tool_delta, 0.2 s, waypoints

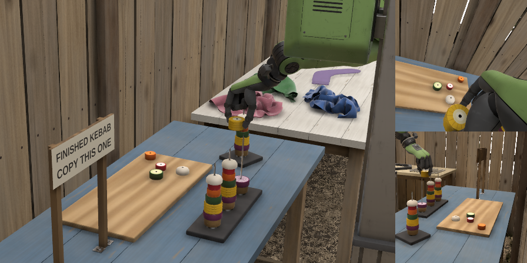R 126 583 1665, -15 98 -13, -73 -2 69, 25, tips 14 19 124, 16 73 126, 7 45 63, -10 43 56. Base. Camera 802, 1 35 94, 100 -3 0

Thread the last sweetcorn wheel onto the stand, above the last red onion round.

R501479499504501491485t502509498i501492499m500500500r500501500 B500500500
